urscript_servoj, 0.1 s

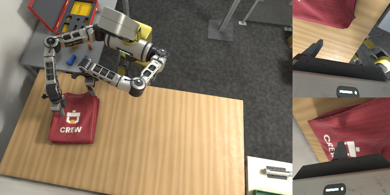R joints 103 40 -108 79 -84 58 104, 605 -207 907, 38 18 -91, -82 -38 -42, 0. L joints 108 0 -82 85 -77 101 22, 375 -75 1023, 8 4 -100, -91 -41 -9, 110. Torso joints 329. Base. Camera 694 425 2104, -33 -15 -93, -44 90 1
servoj([1.7921, 0.7029, -1.8785, 1.3837, -1.4712, 1.0198, 1.8123]) # right
rq_move(255) # right
servoj([1.8878, -0.0083, -1.4249, 1.4871, -1.3472, 1.7655, 0.3872]) # left
rq_move(1) # left
set_torso([0.329])
set_base([0.000, 0.000, 0.0000])

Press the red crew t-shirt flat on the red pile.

servoj([1.7885, 0.6926, -1.8761, 1.3695, -1.4682, 1.0201, 1.8087]) # right
set_base([0.000, 0.000, 0.0001])
